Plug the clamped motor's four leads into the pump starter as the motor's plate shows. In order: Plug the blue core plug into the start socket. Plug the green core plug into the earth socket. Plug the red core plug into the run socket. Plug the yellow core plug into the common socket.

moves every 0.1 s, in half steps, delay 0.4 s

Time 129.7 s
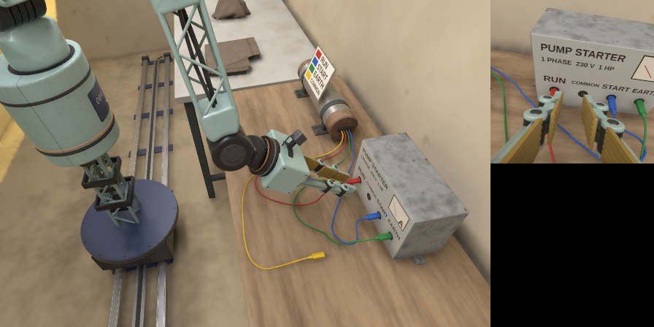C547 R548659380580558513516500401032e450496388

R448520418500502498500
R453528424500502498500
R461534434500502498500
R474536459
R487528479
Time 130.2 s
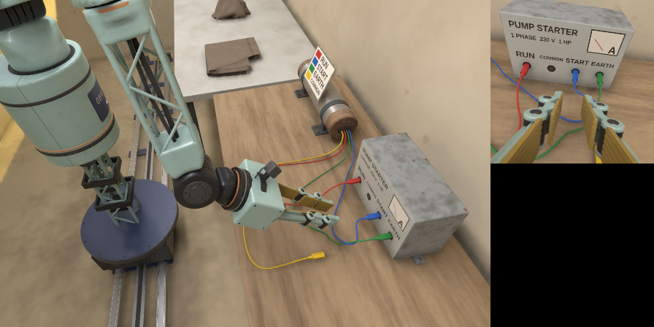C547 R533658357581557512515500401032e437499371

R496518496
R500506498
hold
hold
R506514500500498500500
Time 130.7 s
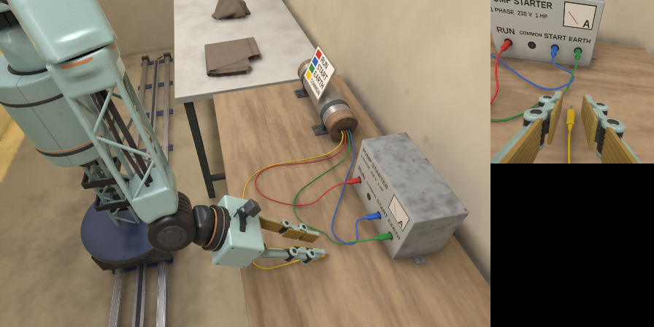C547 R523667341582555512514501401032e430508359

R512526499500496500500
R514536499500496500500
R508534500500496500500
R502526500
R500518500
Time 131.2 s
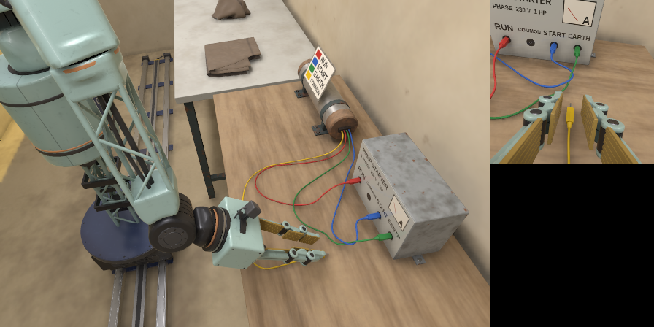C547 R523669341582556512514500401032e430510358

R500508500
hold
hold
R500500500500500500468
R500500500
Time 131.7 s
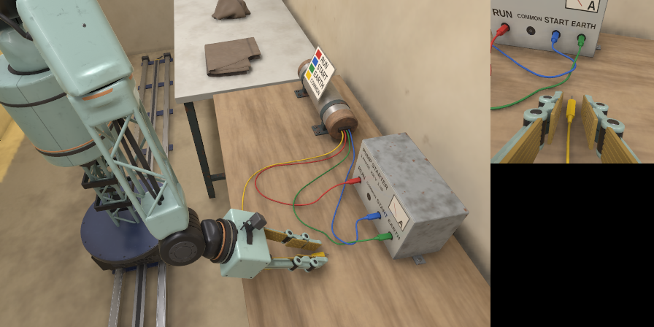C547 R525676340582556515517501402032e432518357

hold
hold
hold
hold
hold
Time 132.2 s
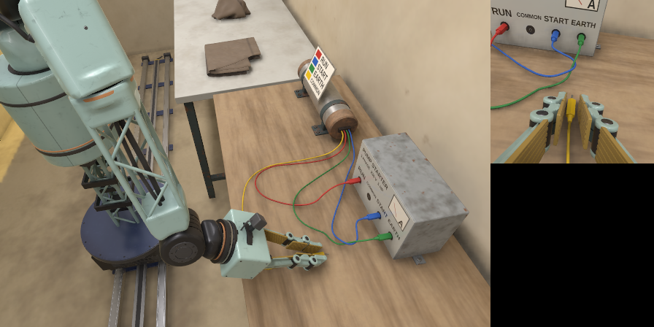C547 R525677340582556514517500401013e432518357

hold
R500482502
R504462506
R511440521
R522430539
R535434558
R547448570
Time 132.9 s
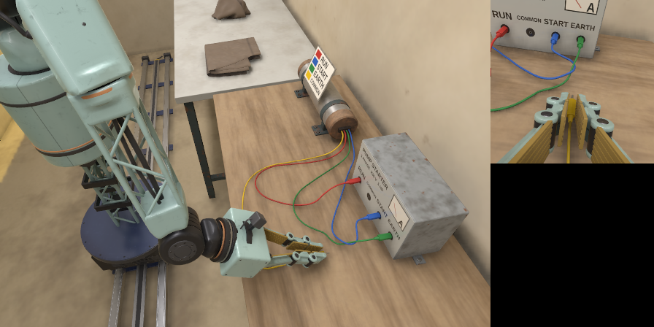C547 R526676340582555514517500401011e432517357

R555472577500500500500
R558488579
R561504577
R563516571
R559528557
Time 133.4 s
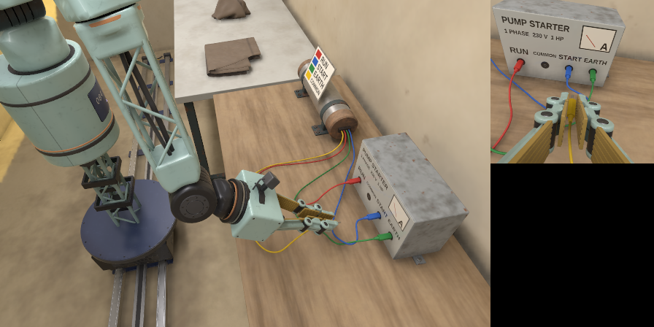C547 R534659354582556514517500401011e436501368

R552536540
R535532524
R520520509
R506510502500502500500
R502504500
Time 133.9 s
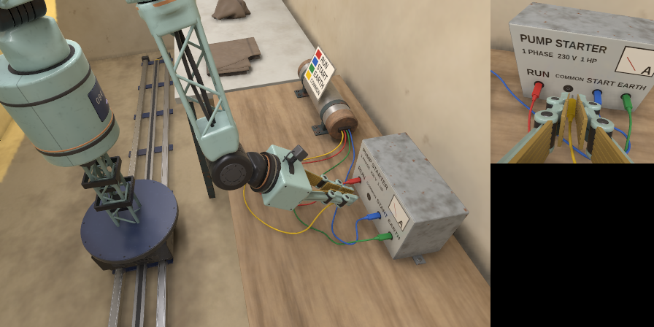C547 R550662373581556514517500401011e450502383

hold
hold
hold
R504502500500498492500
R508504500503498486500
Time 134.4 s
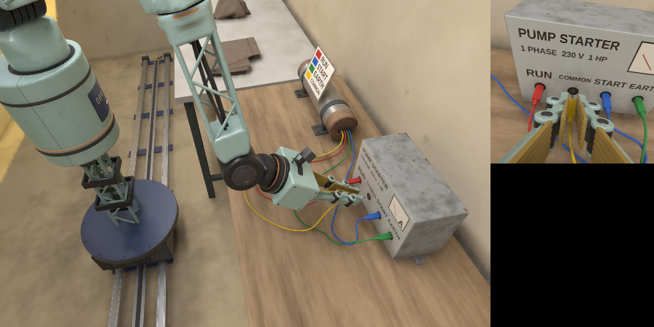C547 R554666375582556513516500401011e454507386

R510504500503500488500
R510500500
R510500502500500498500
R510500502
R510500500
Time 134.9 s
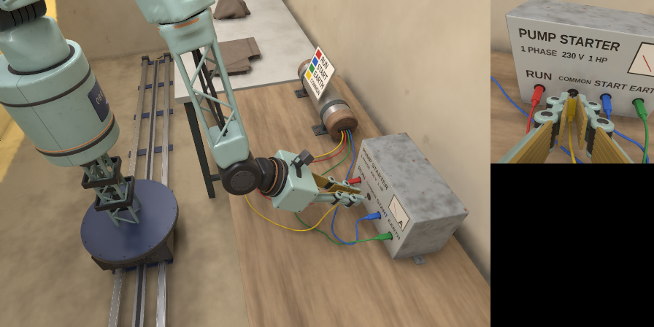C547 R555667375584552514517500401011e455510385

R512498501
R514498501
R514498501
R516498501
R520498501
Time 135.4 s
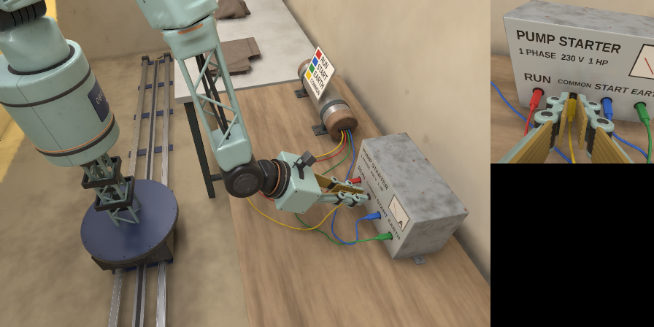C547 R557667375585551515517500401011e455512385

R522498501
R524500501
hold
R520500501
hold
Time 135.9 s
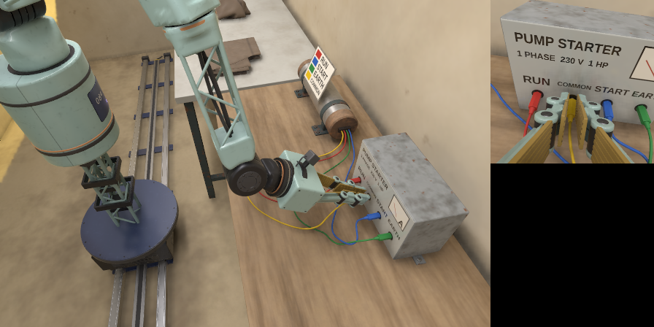C547 R558667375584552515517501401011e456512385

hold
R510500500
R502500498
R498500498
R496500498
hold
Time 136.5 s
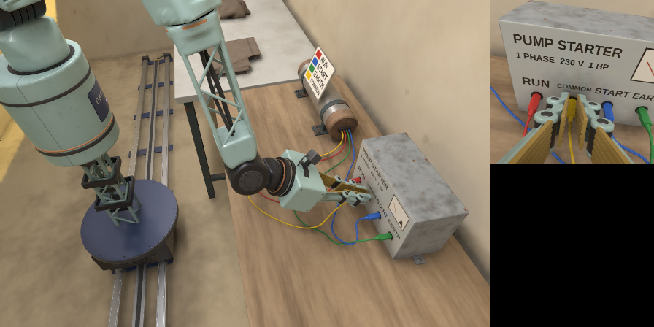C547 R560667376584552515517501401011e456512386

hold
R496498500500500500520
R498500500
hold
R498498498
